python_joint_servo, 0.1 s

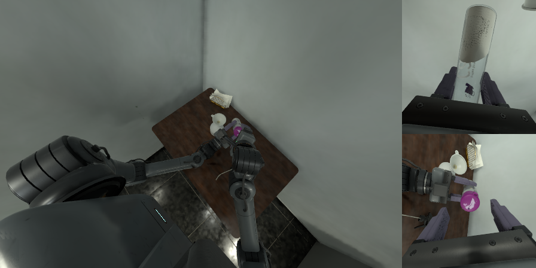R joints 17 4 -49 121 18 -90 107, 457 61 1159, 58 33 -75, 73 19 65, 84. L joints -5 9 -31 88 26 25 -15, 542 105 1054, 95 -15 29, 3 91 41, 49. Torso joints 589. Base. Camera 200 39 1696, 26 25 -93, 70 -72 0
right.servo_j([0.297, 0.067, -0.857, 2.111, 0.311, -1.574, 1.866])
right.gripper.move(0.084)
left.servo_j([-0.093, 0.155, -0.550, 1.529, 0.455, 0.441, -0.269])
left.gripper.move(0.049)
torso.move(0.589)
base.move(0.000, 0.000, 0.000)

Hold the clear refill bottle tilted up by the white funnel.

right.servo_j([0.304, 0.070, -0.867, 2.109, 0.324, -1.569, 1.892])
left.servo_j([-0.094, 0.162, -0.548, 1.530, 0.457, 0.459, -0.271])
left.gripper.move(0.039)
